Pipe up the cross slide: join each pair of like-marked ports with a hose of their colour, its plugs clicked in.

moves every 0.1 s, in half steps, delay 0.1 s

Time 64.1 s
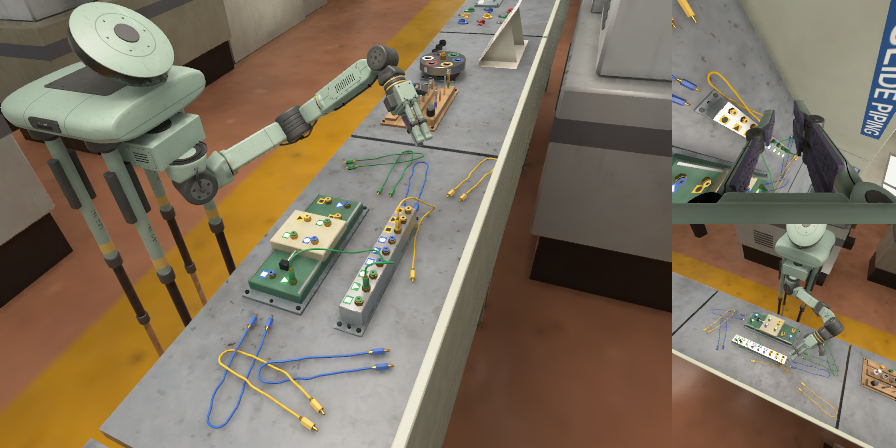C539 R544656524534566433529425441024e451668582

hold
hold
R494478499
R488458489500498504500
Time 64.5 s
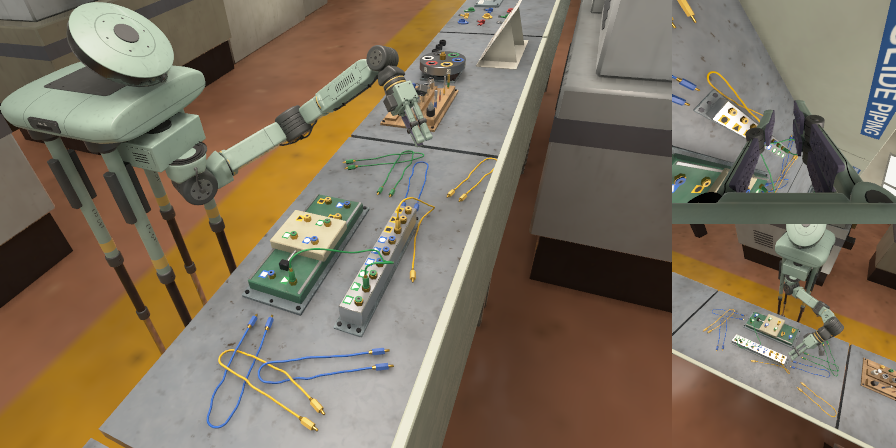C539 R543655524534566433529425441024e451667582

R480460456500492513500
R478478421499488524500
R478492399499484529500
R479498392499482529500
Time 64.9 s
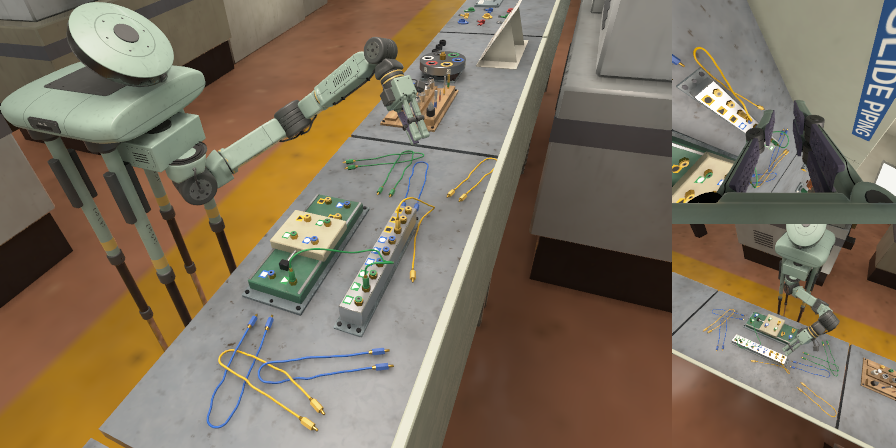C539 R539649512530570435542429444024e452661577

R479504392499482529500
R479512392498482530500
R480518395500482530500
R480522395500482530500
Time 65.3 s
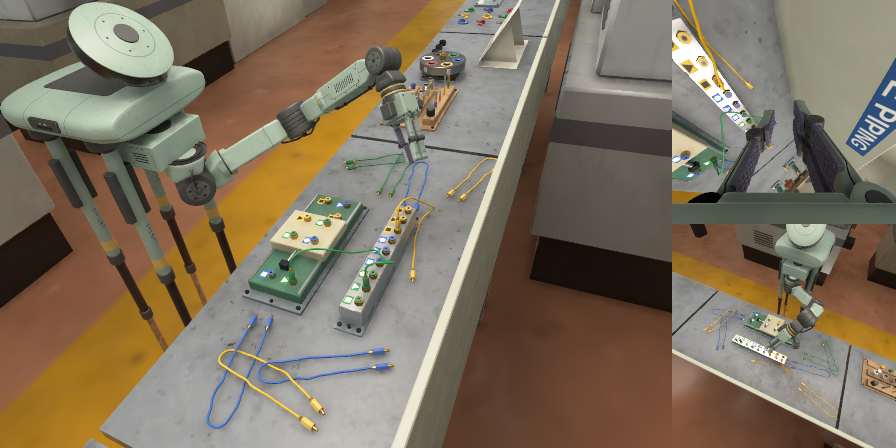C539 R535650490523575438564440451024e456656566

R481536402501480528500
R485556416501480528500
R491578439501480528500
R494598459501480528500
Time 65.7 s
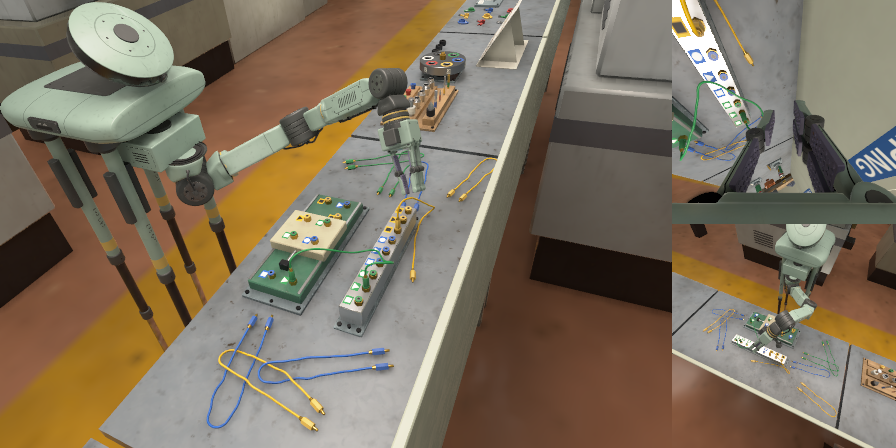C539 R531660470515580442581457461024e460656553

R497608476503480529500e516554495
R499610484503478529500
R502608488504478527500
R502606492505480525500
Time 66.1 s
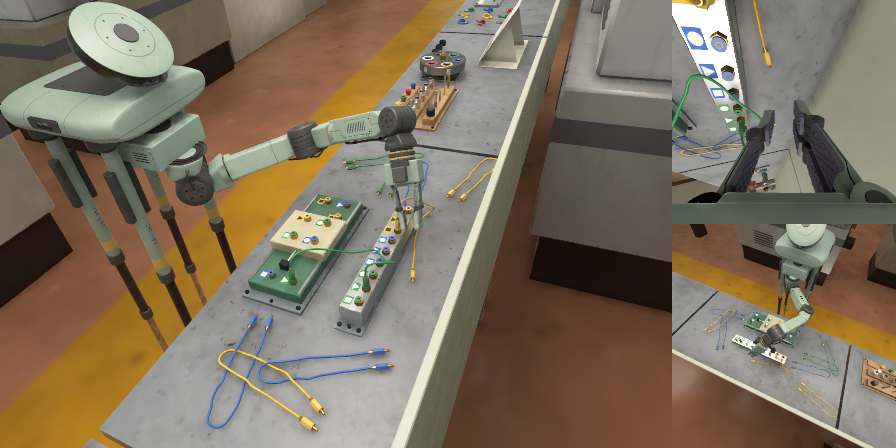C539 R531686464505584446595479476024e464668551

R501596494506482523500
R502584496505484521500
R504568497504488513500
R503550499503494506500
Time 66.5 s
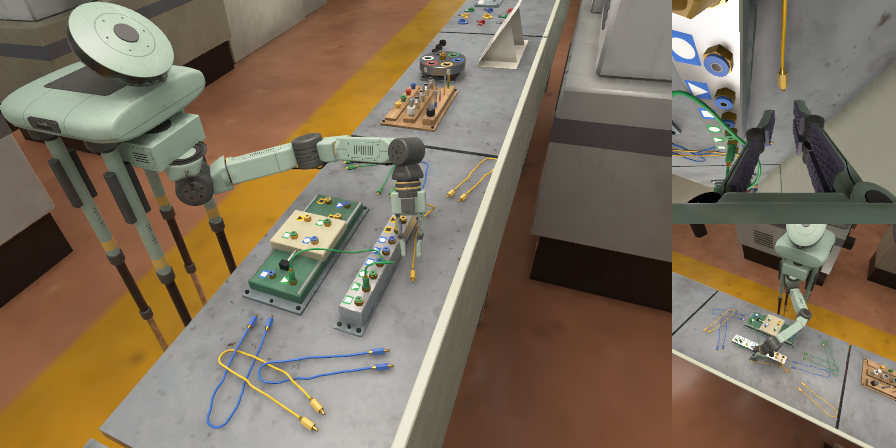C539 R531703463499586449599493486024e465675549

R500526500501498503500
hold
hold
hold
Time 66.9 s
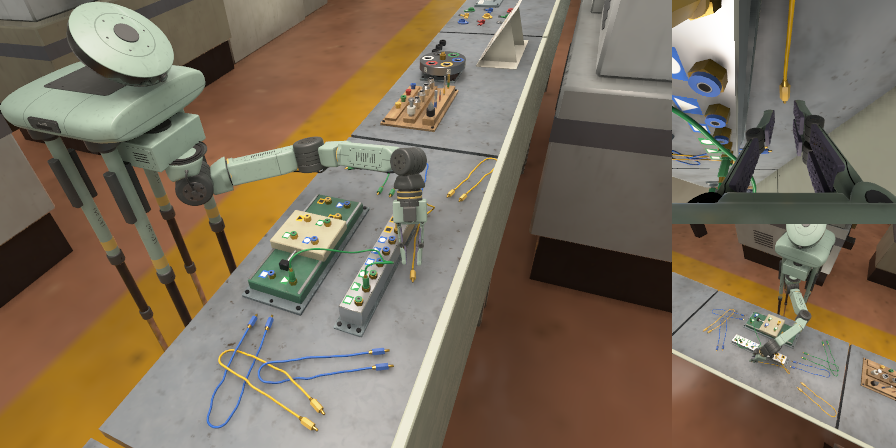C539 R532708463498586450599495488024e465678549

hold
R504524500
R506546501498500499500
R506550501
R503534499
